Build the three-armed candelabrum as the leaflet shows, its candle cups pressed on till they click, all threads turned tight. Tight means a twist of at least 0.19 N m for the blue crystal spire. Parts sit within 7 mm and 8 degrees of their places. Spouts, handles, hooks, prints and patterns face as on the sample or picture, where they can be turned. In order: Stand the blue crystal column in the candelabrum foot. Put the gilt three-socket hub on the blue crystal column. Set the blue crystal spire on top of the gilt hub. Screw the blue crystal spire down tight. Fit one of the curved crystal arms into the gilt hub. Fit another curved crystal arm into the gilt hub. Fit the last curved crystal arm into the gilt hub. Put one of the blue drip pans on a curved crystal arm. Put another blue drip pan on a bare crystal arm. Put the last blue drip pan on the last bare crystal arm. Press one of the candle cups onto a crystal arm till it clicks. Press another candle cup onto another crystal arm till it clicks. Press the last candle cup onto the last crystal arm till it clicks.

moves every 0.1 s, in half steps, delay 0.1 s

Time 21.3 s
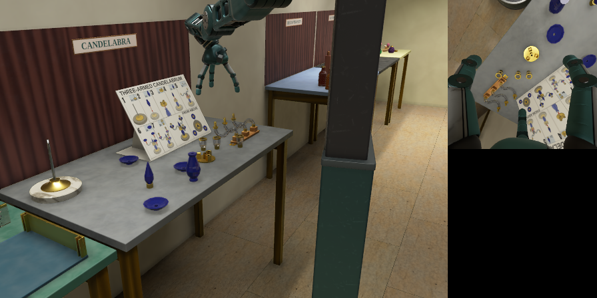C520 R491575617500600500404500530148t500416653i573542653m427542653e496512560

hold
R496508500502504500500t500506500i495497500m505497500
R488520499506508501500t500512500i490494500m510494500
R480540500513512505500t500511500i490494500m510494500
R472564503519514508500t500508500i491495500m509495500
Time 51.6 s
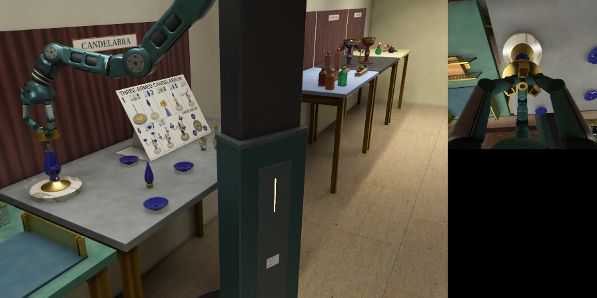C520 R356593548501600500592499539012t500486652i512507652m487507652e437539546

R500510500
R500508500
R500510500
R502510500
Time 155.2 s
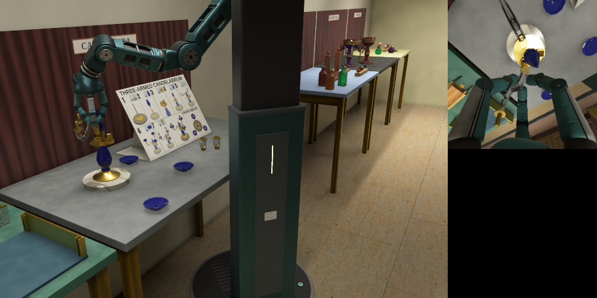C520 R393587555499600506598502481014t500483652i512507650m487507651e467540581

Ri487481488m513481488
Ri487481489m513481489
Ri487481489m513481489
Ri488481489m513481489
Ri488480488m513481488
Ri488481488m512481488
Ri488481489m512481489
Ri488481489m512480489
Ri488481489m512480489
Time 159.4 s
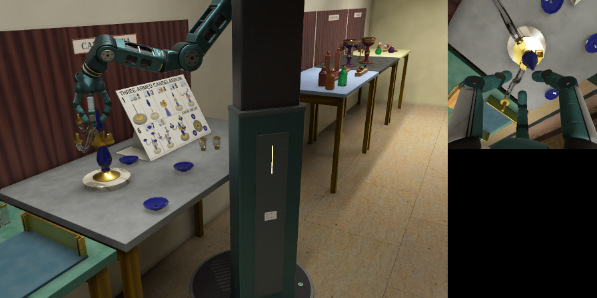C520 R394583559497600505595505469045t500469652i526515652m474515652e468542583

R545468608498548498500m499501500
R553498611498548496500
R559514609498548498500
R562524606500548498500
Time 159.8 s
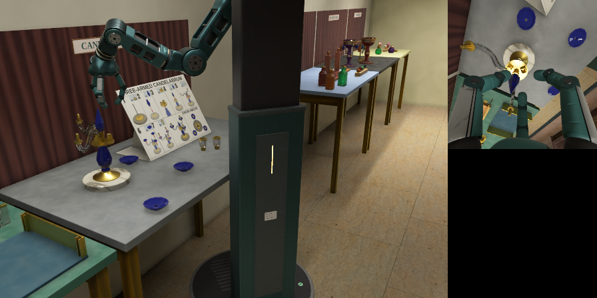C520 R403577580498600502580503440047t500468653i528516652m472516652e474549592

R562528605500548496500
R562530605500548496500
R562530606500548496500
R561530607500548496500
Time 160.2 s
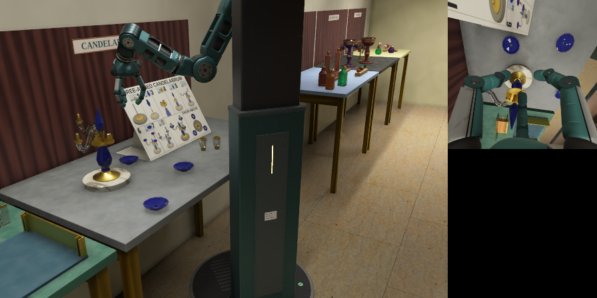C520 R416583601500600501555501416047t500468653i528516652m472516652e483556602

R558530605500546496500
R558530605500546498500
R560528605502548498500
R562528603502548496500
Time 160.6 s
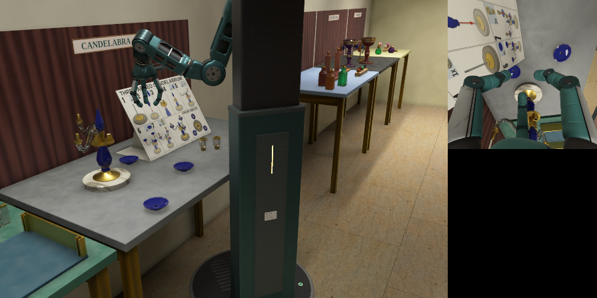C520 R428589623502600500524499403047t500468653i528516652m472516652e492559610

R566526600502548496500
R570526598500548496500
R575526593502548496500
R581526589502546496500
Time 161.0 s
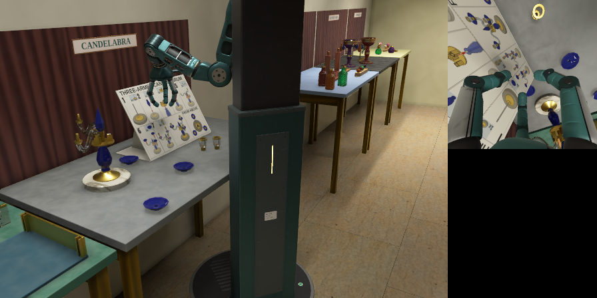C520 R442594643504600498490498401047t500468653i528516652m472516652e499561615

R586524582502546496500
R592524578502548496500
R595522573502548496500
R595522571504546496500
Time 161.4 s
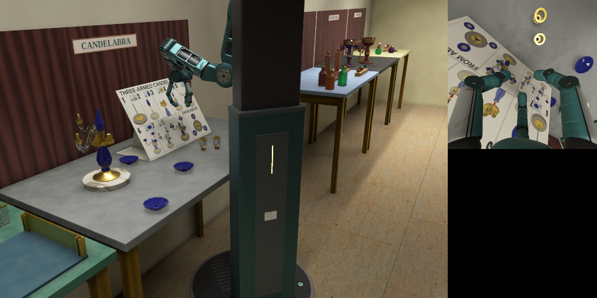C520 R460599660506600497457499410047t500468653i528516652m472516652e506562617

R597522569504546496500
R599522569503548494500
R601522569501548494500
R599522569503546494500
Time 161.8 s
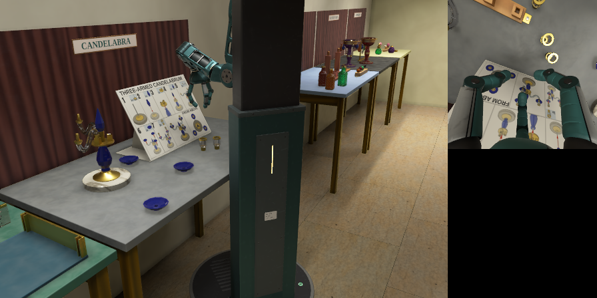C520 R481604674507600495429502429047t500468653i528516652m472516652e510563619

R599524569503546494500
R599524569503546494500
R599522569503548494500
R599524569505548493500
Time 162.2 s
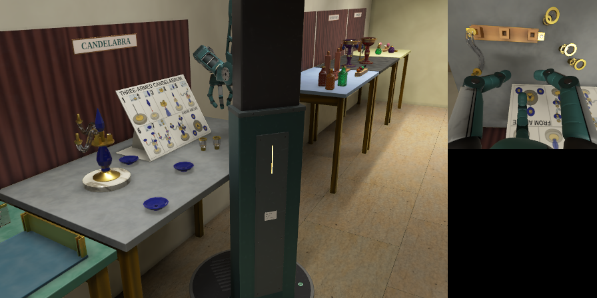C520 R501609688509599494410505456047t500468653i528516652m472516652e510562627

R599526569505546493500
R590530562503542494500
R578532555503538494500
R558534543503532494500
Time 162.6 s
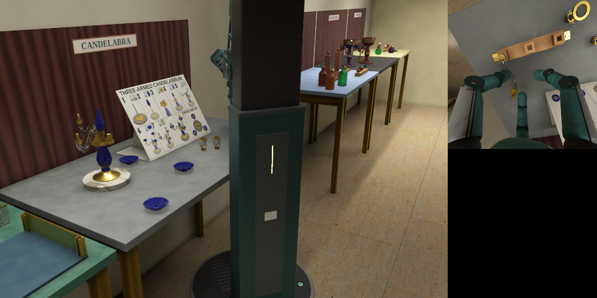C520 R521615700510599493401509487047t500468653i528516652m472516652e512558640

R539532528504524496500
R522526516502516496500
R511516507502508498500
R504506504
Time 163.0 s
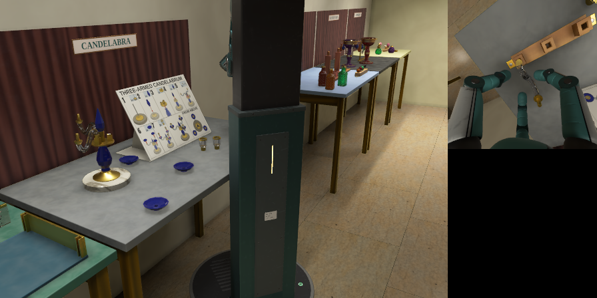C520 R529621706512599492401512503047t500468653i528516652m472516652e513555646

hold
R500500500500500500500
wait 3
R498500500
hold
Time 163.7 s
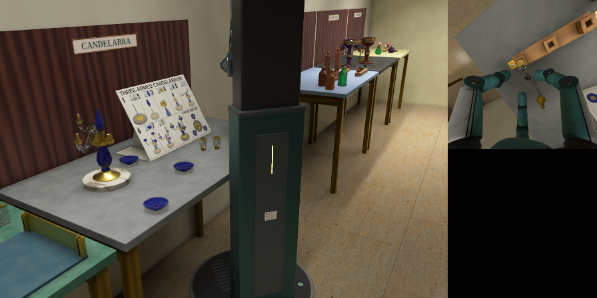C520 R529622706512599493401512504047t500468653i528516652m472516652e513555646

R498500500
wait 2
R504516498t500502500i499499500m501500500
R508532495t500506500i496497500m504498500
R508542495
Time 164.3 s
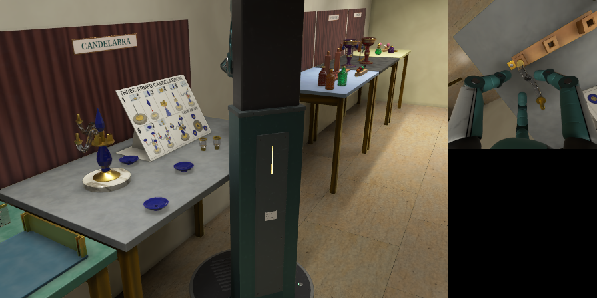C520 R529625705512599492401512504044t500471653i526515653m473515652e513555647

R504542498t500506500i496497500m504498500
R500532500t500506500i496497500m504498500
R500520500t500506500i496497500m504498500
Rt500506500i496497500m504498500
